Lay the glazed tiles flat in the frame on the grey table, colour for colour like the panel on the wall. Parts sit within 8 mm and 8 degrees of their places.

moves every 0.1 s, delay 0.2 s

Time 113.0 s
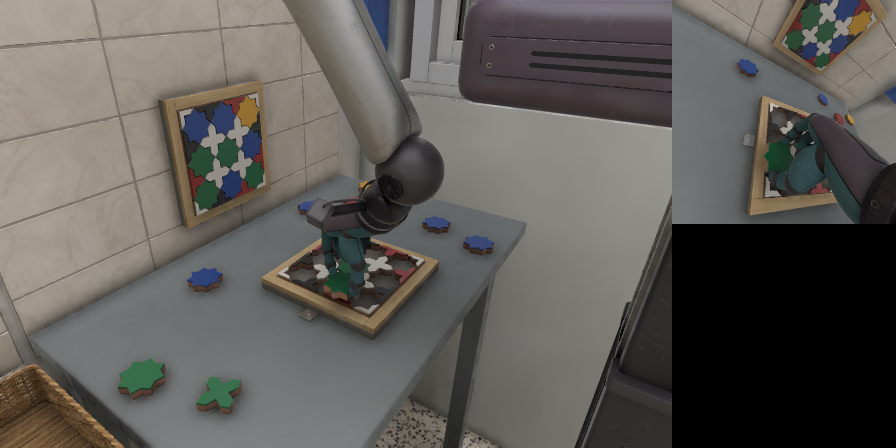C528 R506596391500600500448500585027t515517624i516574625m506544564r490541557l478541552e481468383

hold
hold
R502500500
hold
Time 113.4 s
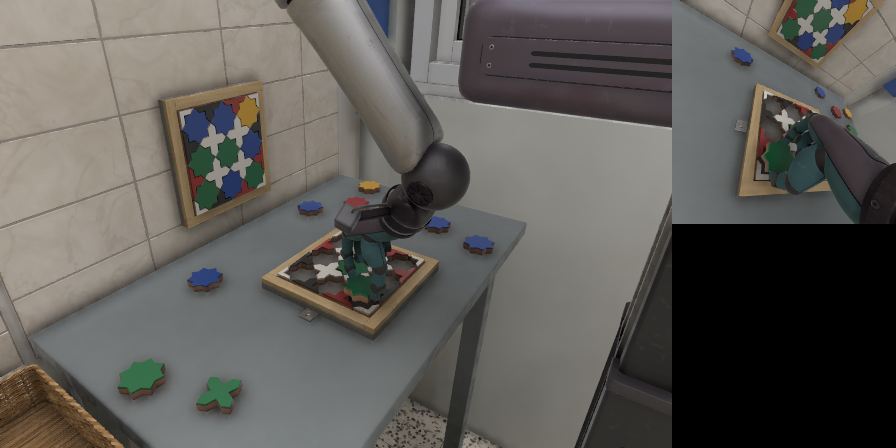C528 R512598392500600500448500585027t515517624i516574625m506545563r490543556l478542551e481475384

hold
R501502500
R502504500
R502507500
R502508500
R501506500
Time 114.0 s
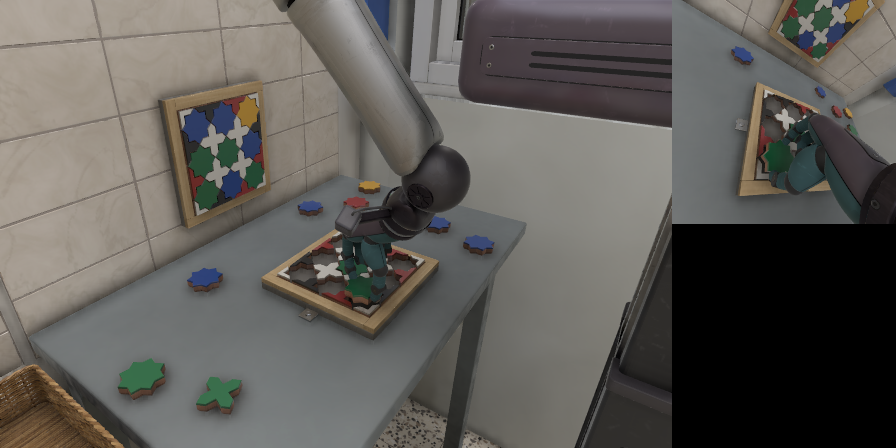C528 R512599392500600500448500585027t515517624i516574625m506545563r489543556l478542551e481476384

hold
hold
hold
Rt502515497
